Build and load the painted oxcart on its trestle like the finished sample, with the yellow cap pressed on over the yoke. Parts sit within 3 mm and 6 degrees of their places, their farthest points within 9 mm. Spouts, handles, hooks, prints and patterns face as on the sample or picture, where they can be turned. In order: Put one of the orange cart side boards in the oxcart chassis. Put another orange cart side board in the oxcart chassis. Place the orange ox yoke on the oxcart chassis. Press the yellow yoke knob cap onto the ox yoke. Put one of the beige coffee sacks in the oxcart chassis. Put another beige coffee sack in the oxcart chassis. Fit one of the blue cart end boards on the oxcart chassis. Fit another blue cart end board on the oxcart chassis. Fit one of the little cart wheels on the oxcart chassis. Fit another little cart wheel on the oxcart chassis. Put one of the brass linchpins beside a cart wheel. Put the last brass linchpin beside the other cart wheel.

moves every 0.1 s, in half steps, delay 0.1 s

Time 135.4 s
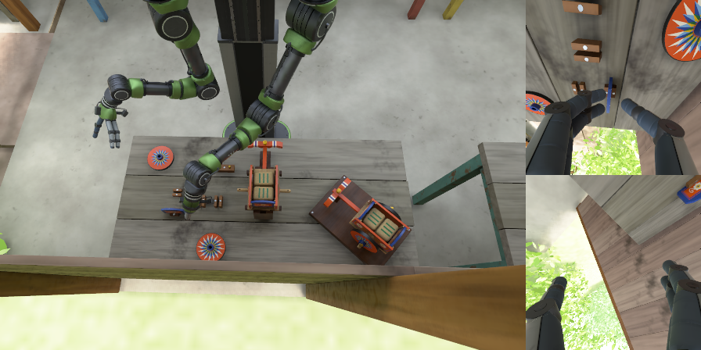C570 R333775392477559422581468451126t500425646i512574647m488574647e434771455 L417794324464593502497501400021t500520645i512482647m488482647e495751404

L430528518
L460516513
L482506506
hold
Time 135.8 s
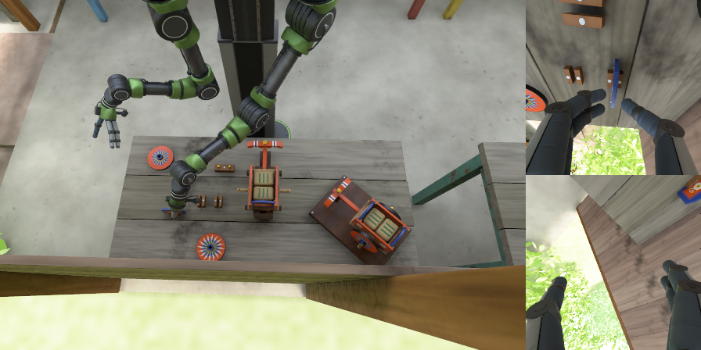C570 R333775392477559422581468451126t500425646i512574647m488574647e434771455 L403800326463593502497500400021t500520645i512482647m488482647e487745403

hold
hold
L498508500
L492518498500498500500
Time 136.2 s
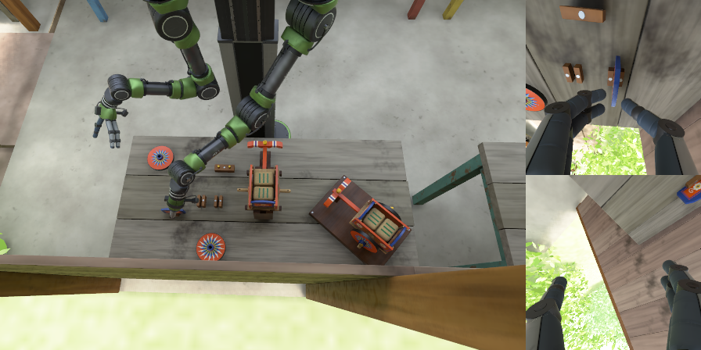C570 R333775392477559422581468451126t500425646i512574647m488574647e434771455 L402800327463593502497500400021t500520645i512482647m488481647e487745403

L488528498
L484534498
L486536500
L490530502
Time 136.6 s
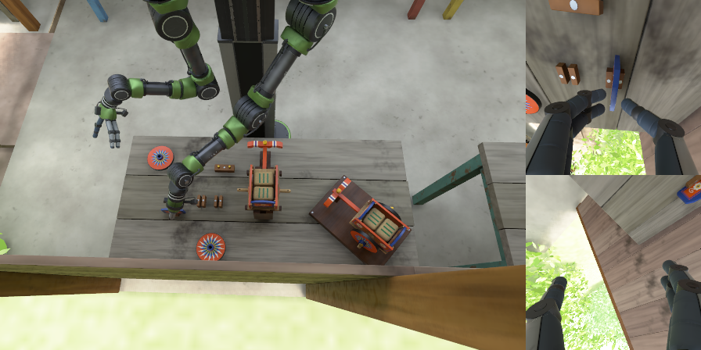C570 R333775392477559422581468451126t500425646i512574647m488574647e434771455 L400805326463593502498501400021t500520645i512482647m488481647e485742401

L494520502
hold
hold
hold
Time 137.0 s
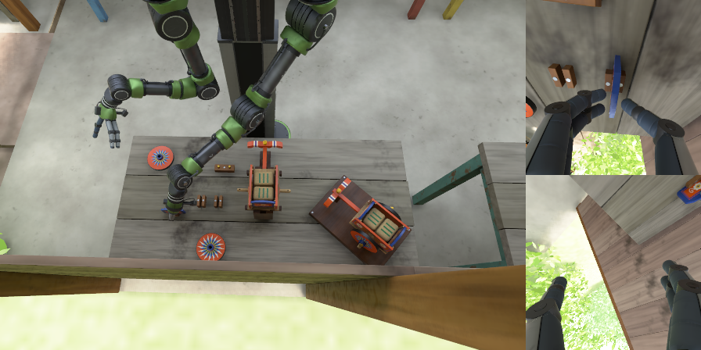C570 R333775392477559422581468451126t500425646i512574647m488574647e434771455 L398809326463593501498501400021t500520645i512482647m488481647e483740400

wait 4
L502496500
hold
hold
hold
L502500504t500496500i500504500m500505500
L502502504498502502500t500495500i500505500m500506500
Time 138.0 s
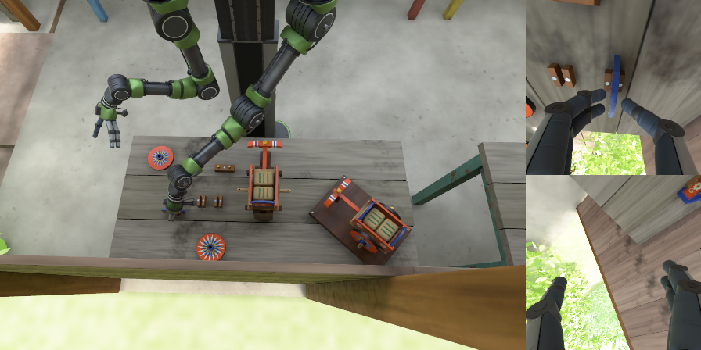C570 R333775392477559422581468451126t500425646i512574647m488574647e434771455 L398809326463593501498500400021t500519645i512482647m488482647e482739400

Lt500495500i500505500
Lt500495500i500505500m500506500
Lt500495500i500505500m500506500
Lt500495500i500505500m500506500
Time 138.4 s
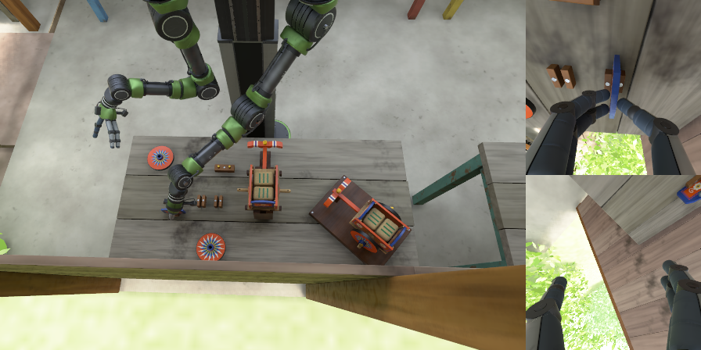C570 R333775392477559422581468451126t500425646i512574647m488574647e434771455 L398809326462593501497500400008t500513645i512488647m488488647e483740400

Lt500499500i500505500m500501500
Lt500497499i500502499m500503499
Lt500492496i500505497m500507496
L502498502t500487494i500509496m500511495
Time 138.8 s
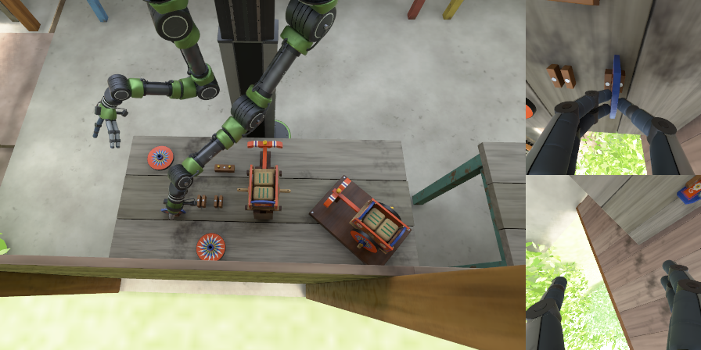C570 R333775392477559422581468451126t500425646i512574647m488574647e434771455 L398809326462593501497500400005t500512646i512490647m488490647e483740400

L502484502t500487494i500510496
L504464500
L514436494500498500500
L528414483502496500500
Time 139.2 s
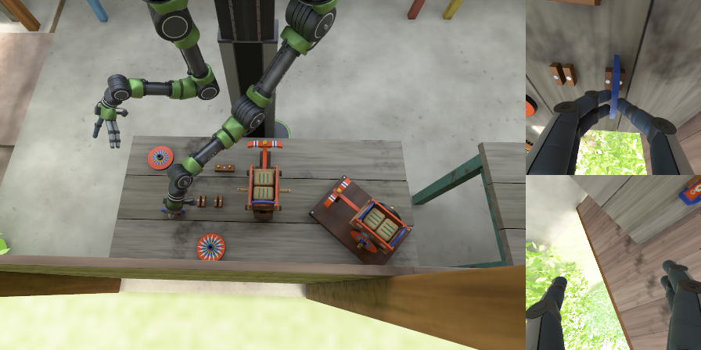C570 R333775392477559422581468451126t500425646i512574647m488574647e434771455 L398806326462593501497500400003t500511645i512490646m488491647e483741401

L545396471502492500500
L559386465504490500500
L571382464504490502500
L583384470504492502500
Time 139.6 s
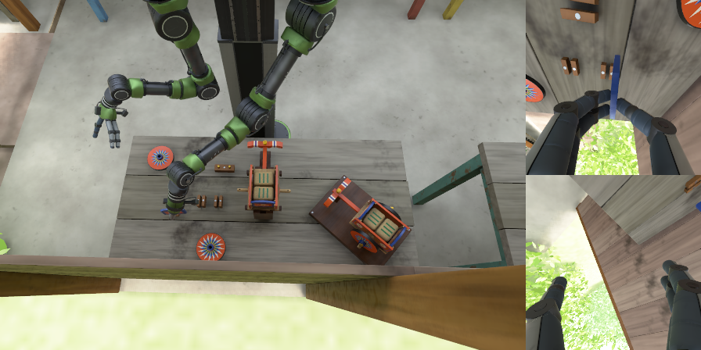C570 R333775392477559422581468451126t500425646i512574647m488574647e434771455 L405790321462593500501501400003t500511645i512490647m488491647e487743400

L594390480504492502500
L602394488
L608402499504494502500
L614410509
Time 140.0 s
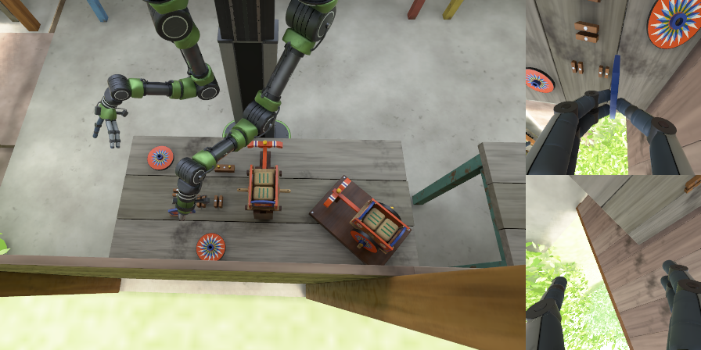C570 R333775392477559422581468451126t500425646i512574647m488574647e434771455 L420773317461592500505503400003t500511645i512490647m488491647e493746399

L621420521
L625428531502498502500
L627438543502500502500
L627446551
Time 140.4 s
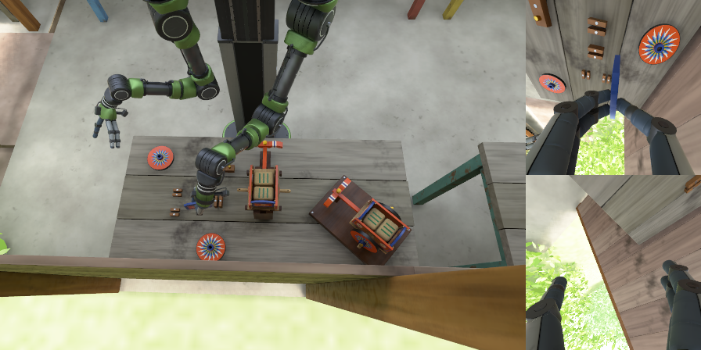C570 R333775392477559422581468451126t500425646i512574647m488574647e434771455 L439760320460591500507504400003t500511645i512490647m488491647e501751399

L628456561502502500500
L628466569500504500500
L626476575500506500500
L624486581500506498500
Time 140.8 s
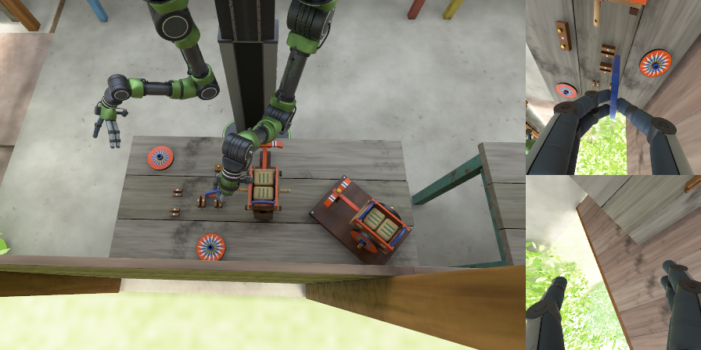C570 R333775392477559422581468451126t500425646i512574647m488574647e434771455 L459753330459591501506504400003t500511645i512490647m488491647e510757404

L620496585498508498500
L616506589498508498500
L612518593498508498500
L608528595498508496500
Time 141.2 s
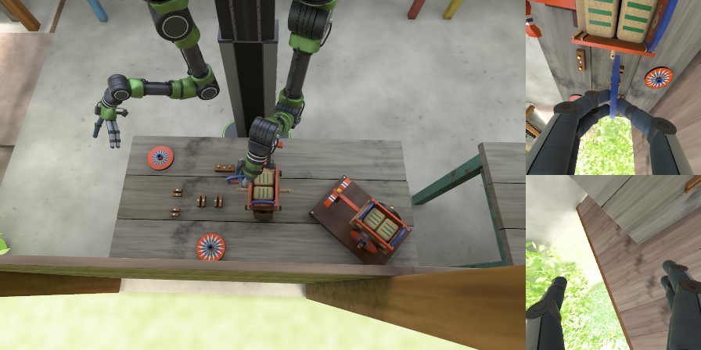C570 R333775392477559422581468451126t500425646i512574647m488574647e434771455 L478752343460591501502502400003t500511645i512490647m488491647e520764413

L602540596496508496500
L592546590496508496500
L568548568
L543544545498504498500
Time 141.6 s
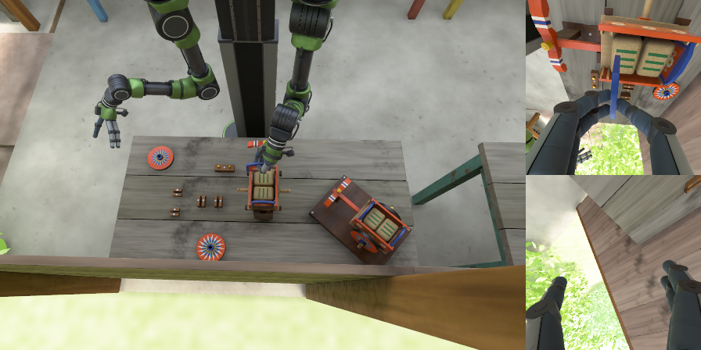C570 R333775392477559422581468451126t500425646i512574647m488574647e434771455 L494759358461592501498500400003t500511645i512490647m488491647e530770430

L521532524
L508518510500502498500
hold
hold
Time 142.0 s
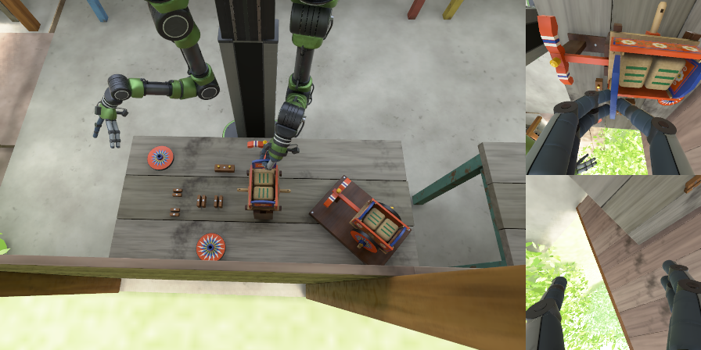C570 R333775392477559422581468451126t500425646i512574647m488574647e434771455 L497764362462593501497499400003t500511645i512490647m488491647e533771440

hold
R502498504
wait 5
L500500502
L500500502502502500500
L500502502t500489495i500510495
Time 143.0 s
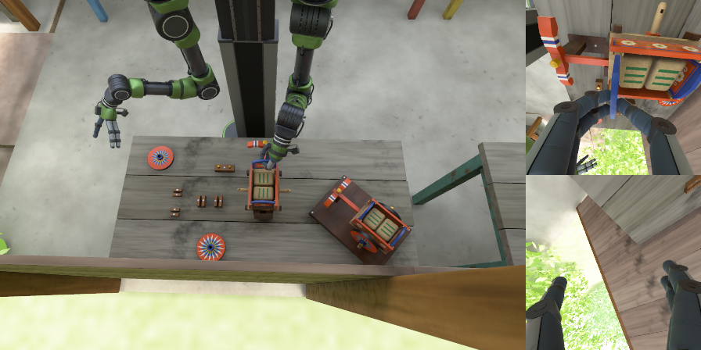C570 R333775392477559422581468451126t500425646i512574647m488574647e434771455 L497764361462593501497500400003t500511645i512490647m488491647e533771440

L500502500504504500500
L500506500506504500500
L500508500
L500512502504504500500
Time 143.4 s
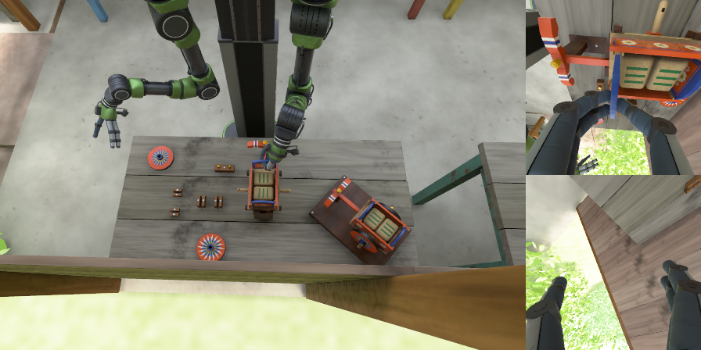C570 R333775392477559422581468451126t500425646i512574647m488574647e434771455 L497765361463593504495502400003t500511645i512490646m488491647e533771439

L500514502
L500514504
L500514502
L500514502
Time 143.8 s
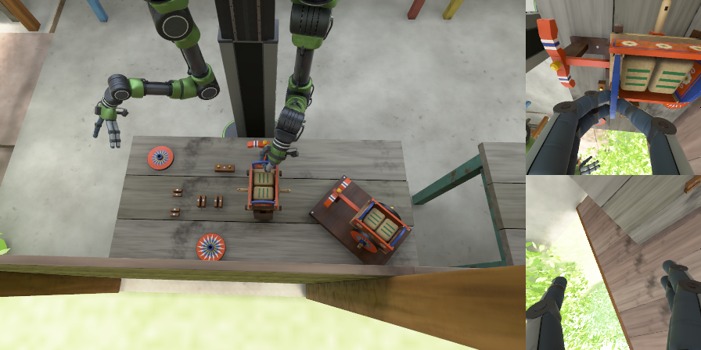C570 R333775392477559422581468451126t500425646i512574647m488574647e434771455 L497767361463593506493504400003t500511645i512490646m488491647e533771439

L502514502
L502514502
L502514504
L500514502
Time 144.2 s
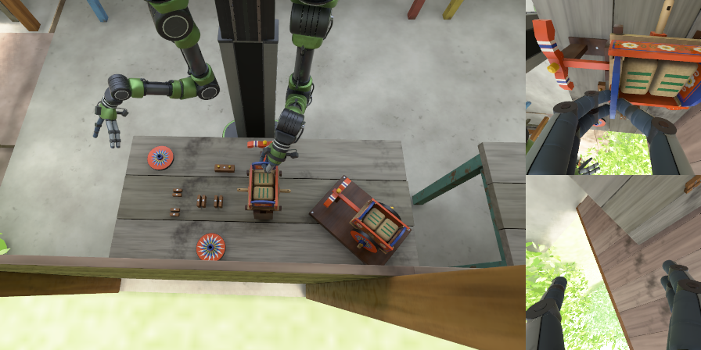C570 R333775392477559422581468451126t500425646i512574647m488574647e434771455 L497769361463593506493504400003t500511645i512490646m488491647e533771441

L500514502
L500514502
L502514502
L502514502
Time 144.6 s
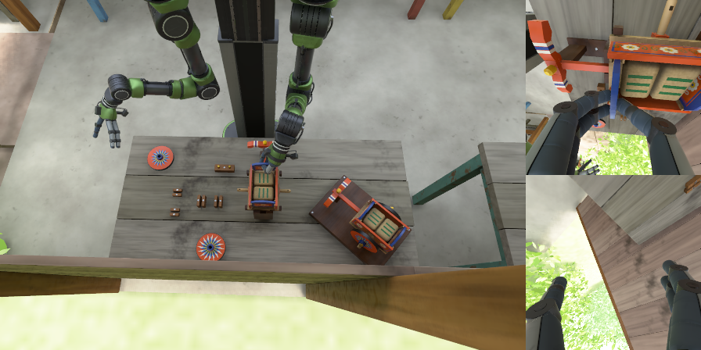C570 R333775392477559422581468451126t500425646i512574647m488574647e434771455 L497772361463593506493504400003t500511645i512490646m488491647e534771443

L502514504
L500516504
L500514504
L500514502
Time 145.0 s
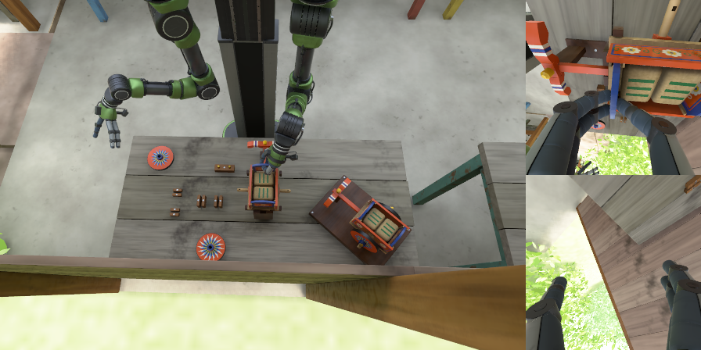C570 R333775392477559422581468451126t500425646i512574647m488574647e434771455 L497774361463593506493504400003t500511645i512490646m488491647e534771445

L500514502
L502514502
L502514502
L502514502
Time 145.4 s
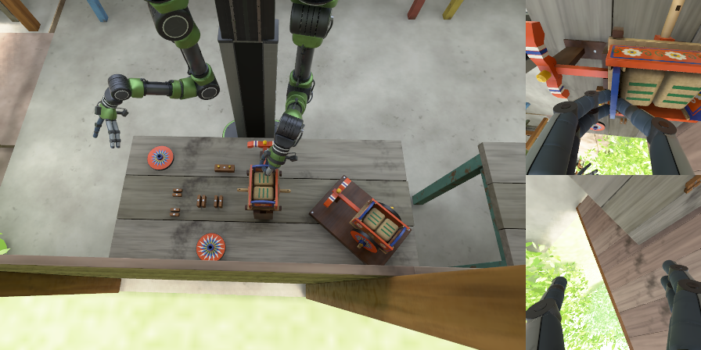C570 R333775392477559422581468451126t500425646i512574647m488574647e434771455 L497777361463593506493504400003t500511645i512490646m488491647e534771446

L500514502
hold
hold
hold
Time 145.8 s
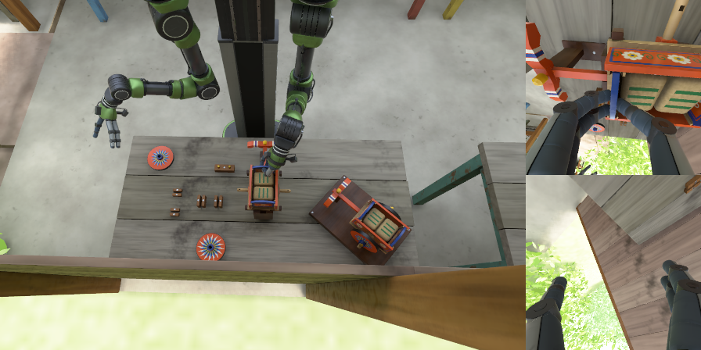C570 R333775392477559422581468451126t500425646i512574647m488574647e434771455 L497779361463593506493504400003t500511645i512490646m488491647e535771448

L502500502t500490496i500509496
L502498502t500496498i500504498m500504498
Lt500501500i500499500m500499500
L502494502t500502500i500498500m500498500
L508482502t500503500i500497500m500497500
L514468500t500503500i500496500m500496500
L518458500t500504500i500496500m500495500
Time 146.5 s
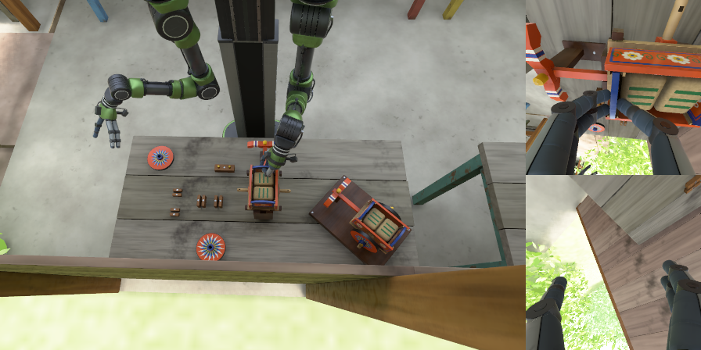C570 R333775392477559422581468451126t500425646i512574647m488574647e434771455 L497778361463593506493504400008t500513645i512488646m488489647e535771447

L520458500
L514468500i500498500
hold
L504492502
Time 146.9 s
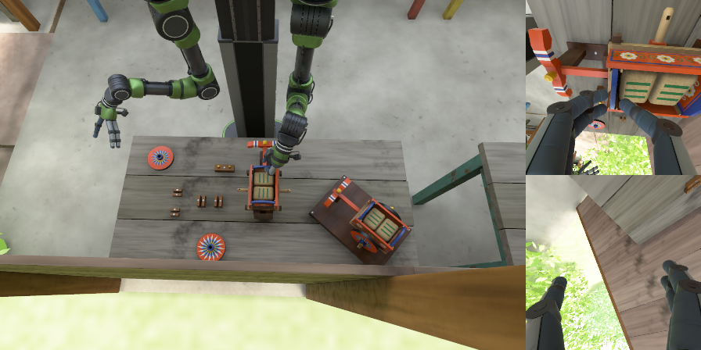C570 R333775392477559422581468451126t500425646i512574647m488574647e434771455 L500772361463593506493503400016t500517645i512484646m488484647e534771443

hold
hold
hold
L486500506t500509500i500491500m500491499
L466502513500500502500t500517500i500483500m500483499
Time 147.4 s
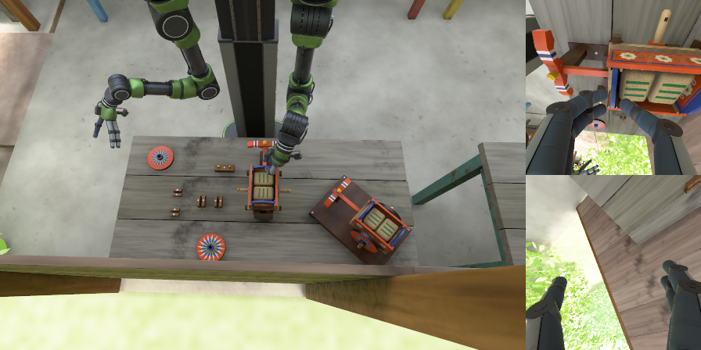C570 R333775392477559422581468451126t500425646i512574647m488574647e434771455 L500771361463593506493504400016t500517645i512484646m488484647e534771443

L433504524502500504500t500524500i500476500m500476500
L403508532502500506500t500526500i500473500m500473500
L381512539502500508500t500527500i500472500m500472500
L369520539504502508500t500524500i500473500m500473500
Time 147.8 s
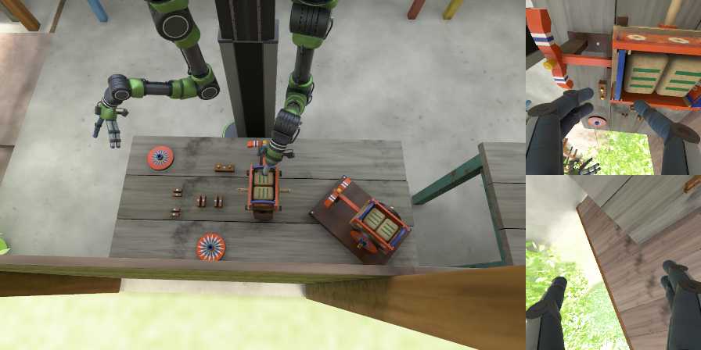C570 R333775392477559422581468451126t500425646i512574647m488574647e434771455 L491772363461592507493504400063t500541645i512461647m488461647e534771444

L365528537504502508500t500525500i500478500m500477500
L363534533504504508500m500486500
L365542531502504508500t500510499i500490499m500491499
L365546527502504510500
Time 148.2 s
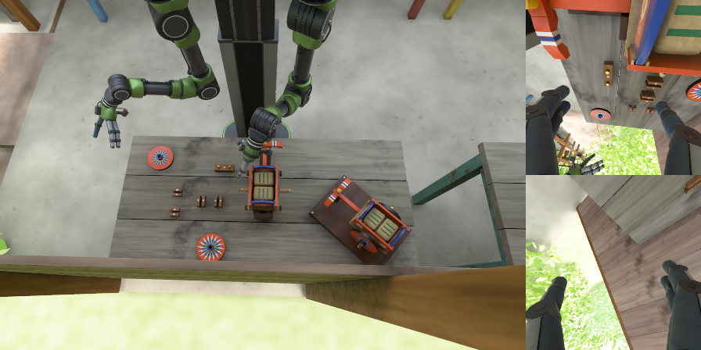C570 R333775392477559422581468451126t500425646i512574647m488574647e434771455 L470776369458590509492506401124t500572646i512431647m488430647e532771443

L367550527502506510500t500501500i500497500
L367552527502508510500
L369552527500508508500
L369552527500508508500
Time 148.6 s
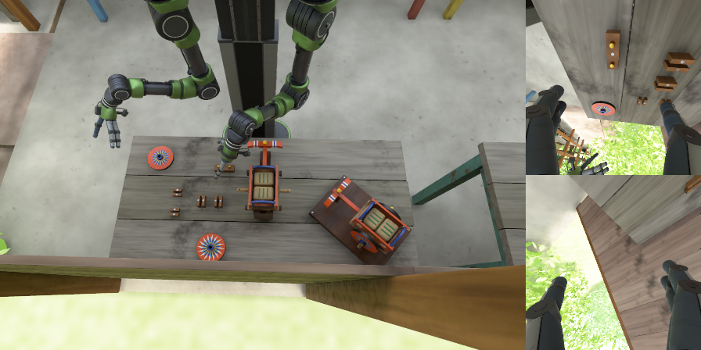C570 R333775392477559422581468451126t500425646i512574647m488574647e434771455 L448784373455588512488507401126t500575645i512425647m488427646e528771441

L369552529500510508500
L369552531500510508500
L369550533500510508500
L369548535500510508500
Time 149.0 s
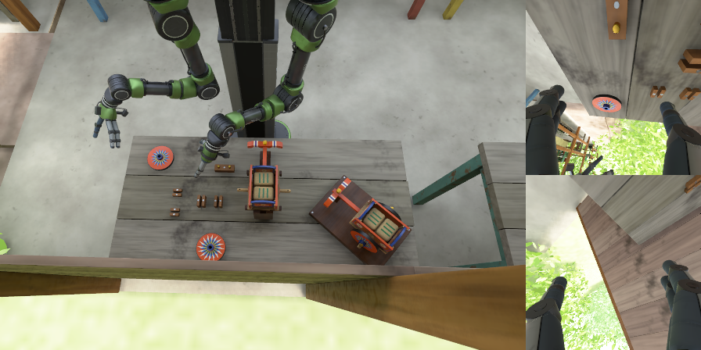C570 R333775392477559422581468451126t500425646i512574647m488574647e434771455 L426792377452587515483507402126t500575645i512426647m488427646e521770437

L369546537500512508500
L367544539500514508500
L367544539500514506500
L369542539500514506500
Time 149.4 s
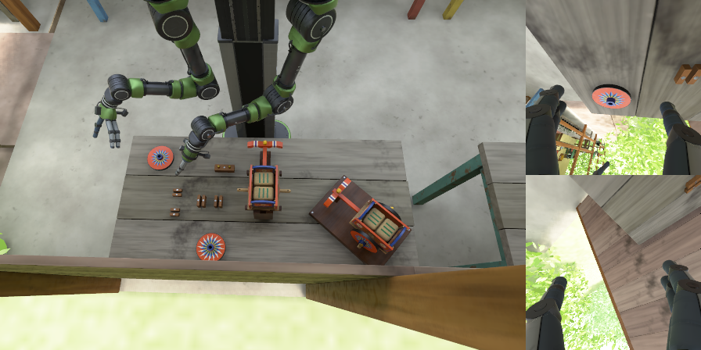C570 R333775392477559422581468451126t500425646i512574647m488574647e434771455 L405800383450585518476507403126t500575645i512426647m488427646e510767433

L371542539500514508500
L379538537500514508500
L401532530500512506500
L429522522500510504500
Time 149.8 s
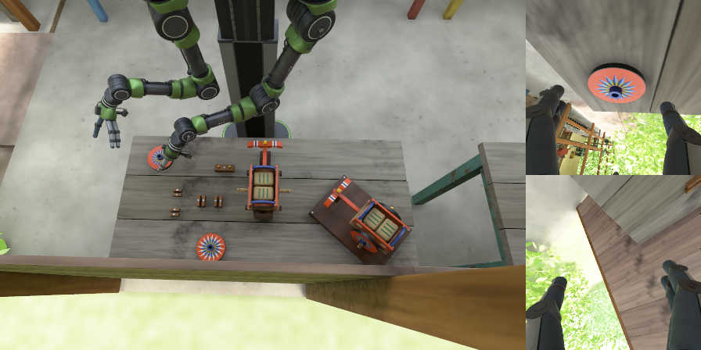C570 R333775392477559422581468451126t500425646i512574647m488574647e434771455 L383808389449583523469506405126t500575645i512426647m488427646e496761430

L458512511
hold
L494500502500500502500
hold
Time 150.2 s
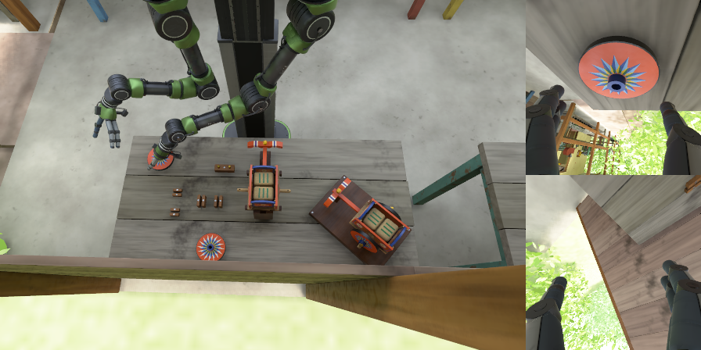C570 R333775392477559422581468451126t500425646i512574647m488574647e434771455 L374811392449582525464506407126t500575645i512426647m488427646e488757428

hold
hold
L502508500
L504520500
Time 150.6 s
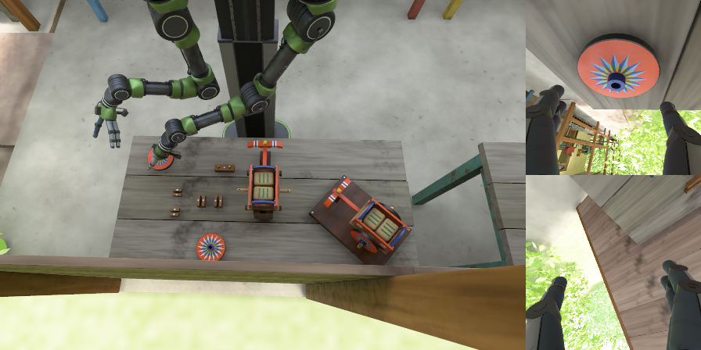C570 R333775392477559422581468451126t500425646i512574647m488574647e434771455 L374811392448582525464506407126t500575645i512426647m488427646e488757428

L504532500
L504540500
L502538500
L502534502
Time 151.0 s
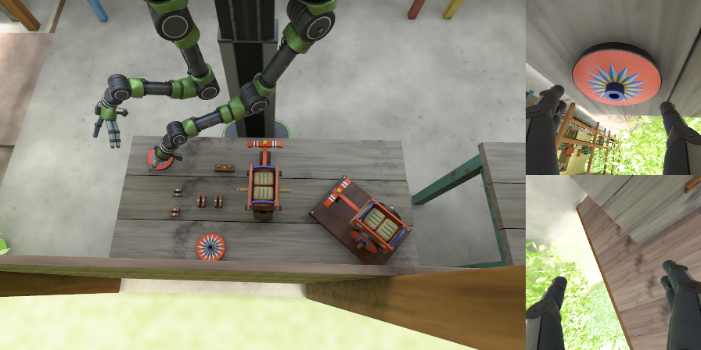C570 R333775392477559422581468451126t500425646i512574647m488574647e434771455 L374816392448582525464506407126t500575645i512426647m488427646e488756428

L502522502
hold
L502502502498500502500
hold
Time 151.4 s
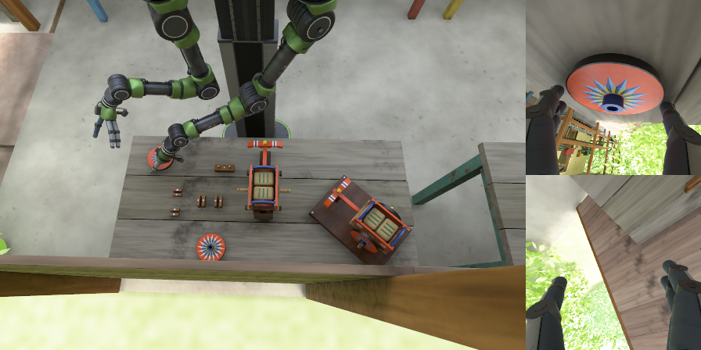C570 R333775392477559422581468451126t500425646i512574647m488574647e434771455 L374820392448582525464506407126t500575645i512426647m488427646e487756427

hold
L502498502500500500500
Lt500496500i500504500m500505500
L502500502t500488500i500512500m500513500
L502502502t500488500m500512500
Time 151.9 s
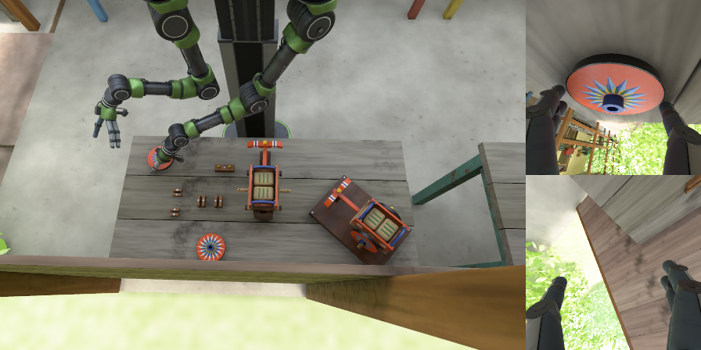C570 R333775392477559422581468451126t500425646i512574647m488574647e434771455 L374820392448582525464505407126t500572646i512429647m488430647e487756428

L502502502t500493500m500504500
Lt500498501i500503501m500501500
Lt500491503i500510503m500505501
Lt500484504i500515504m500511502
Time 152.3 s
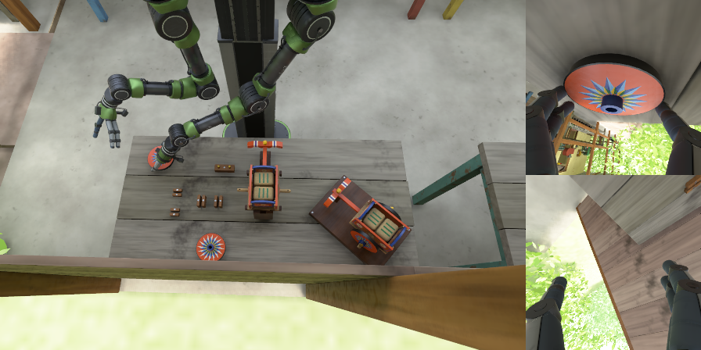C570 R333775392477559422581468451126t500425646i512574647m488574647e434771455 L374820392448582524464505407116t500567645i512431646m488438647e487756428

L502500502t500481503i500518504m500512502
Li500520504m500510501
Li500523504
Li500525504m500504500
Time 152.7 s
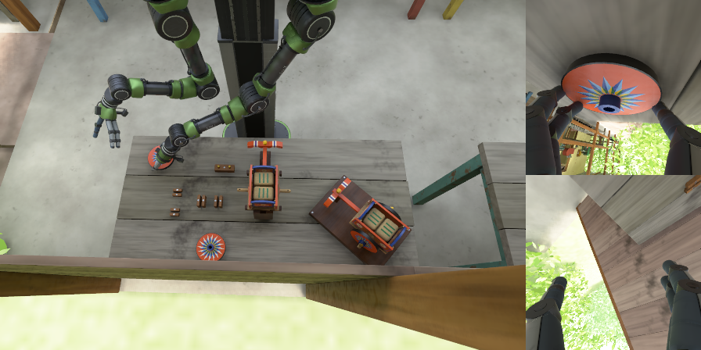C570 R333775392477559422581468451126t500425646i512574647m488574647e434771455 L374820392448582524464505407106t500563646i512429645m488451649e487756428

Lm500502500
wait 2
L502484502
L506466500
L528438493502500502500
L556416485502498506500
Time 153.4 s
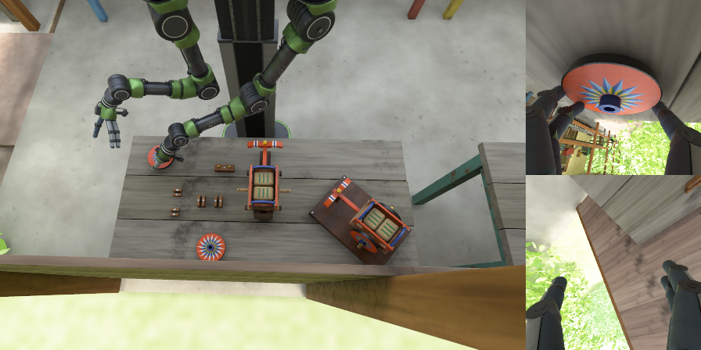C570 R333775392477559422581468451126t500425646i512574647m488574647e434771455 L374817391448582524464505407105t500563646i512429646m488452648e488756428

L581400478502496508500
L595394476504494510500
L601392472504494510500
L603394467506492512500t500486502
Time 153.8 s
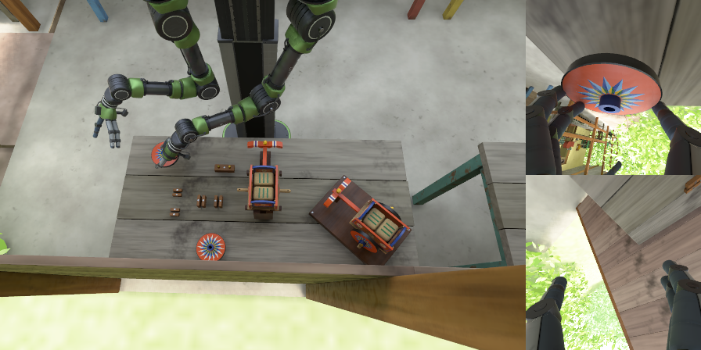C570 R333775392477559422581468451126t500425646i512574647m488574647e434771455 L386802388444579524467505406105t500563646i512429646m488452649e499762430

L605396463506492512500
L607398459508492512500
L609402455508490512500
L609404453510490512500
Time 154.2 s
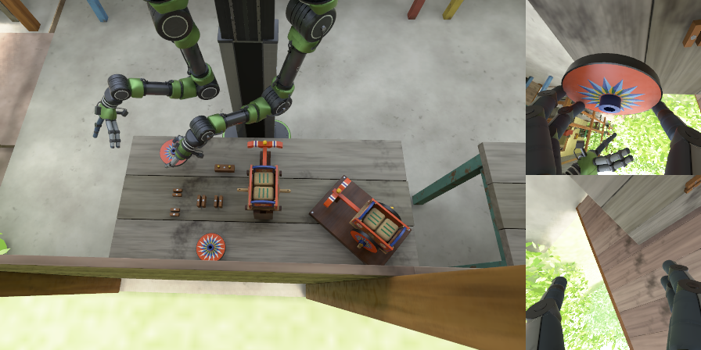C570 R333775392477559422581468451126t500425646i512574647m488574647e434771455 L403786382438575524471507405105t500563646i512430646m488452649e510767432

L611408449510488512500
L613410447512488512500
L615414445514486514500
L617420445516486514500
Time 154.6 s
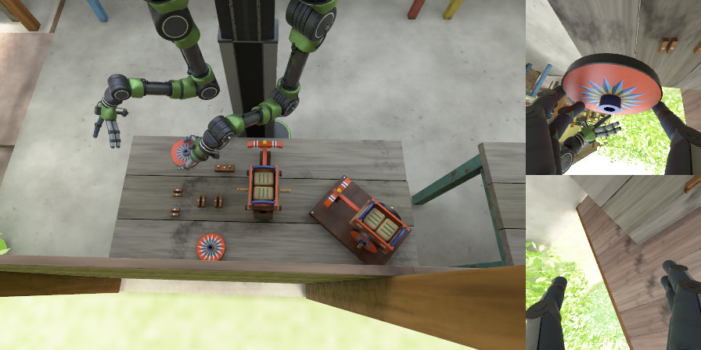C570 R333775392477559422581468451126t500425646i512574647m488574647e434771455 L420771373432569524477511403105t500563646i512430646m488452649e517768432

L619424443516484514500t500487502
L621430443518482514500
L625436443520482514500
L629442445522480515500
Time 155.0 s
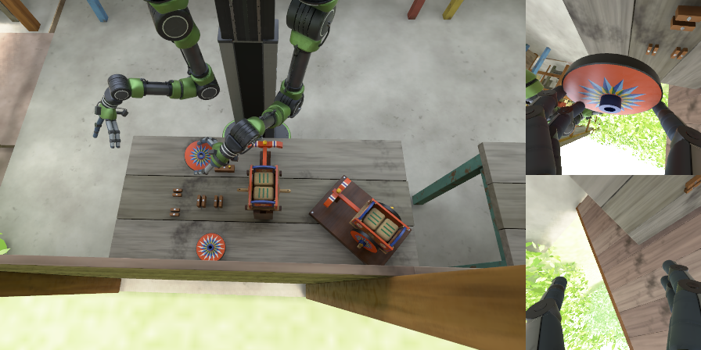C570 R333775392477559422581468451126t500425646i512574647m488574647e434771455 L439759364424561524485519403106t500564646i512430646m488452649e522769430

L633450445526478515500
L635456447528476515500
L639466451532474515500
L641474455534472517500t500487502m500499500
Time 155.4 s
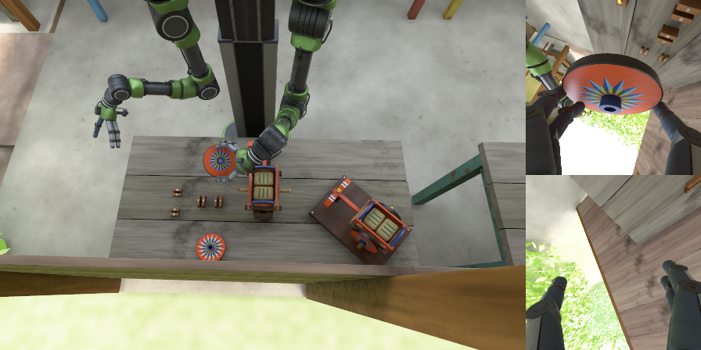C570 R333775392477559422581468451126t500425646i512574647m488574647e434771455 L459751355417551522494532405106t500564646i512430646m488452649e527769426

L645486458538470517500
L645498462540468519500i500523504
L647512468544464519500
L645526474548462519500
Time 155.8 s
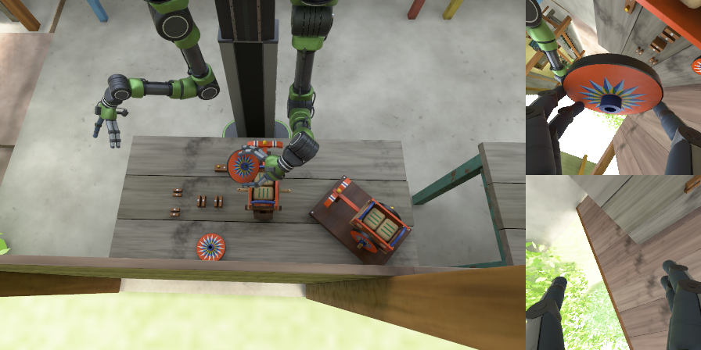C570 R333775392477559422581468451126t500425646i512574647m488574647e434771455 L482749348409538516506551414106t500564646i512430646m488452649e533768424

L644538483555458521500
L640552487557456521500t500486502i500524504m500501500
L630564493561454523500
L620574497561454523500
